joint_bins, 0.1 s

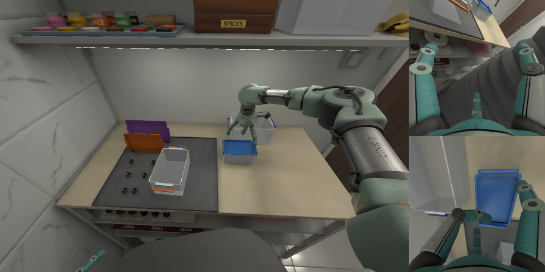R joints 96 34 -111 72 112 -87 -72, 639 -310 150, 17 -17 -97, -70 68 -24, 105, tips 0 21 121, 69 40 147, -70 40 147. L joints -58 25 31 138 -90 67 -118, 182 218 112, 52 -79 -32, -9 -43 90, 142, tips 0 82 147, 71 -41 147, -71 -41 147. Torso joints 457. Base. Camera 106 -14 640, 73 -12 -67, -17 -99 0

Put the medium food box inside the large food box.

126 128 128 127 126 130 128 188 128 128 125 128 128 128 128 128 128 128 128 128 128 128 128 128 255 128 128 128 128 128 128 128 128 128 128 128 128 128
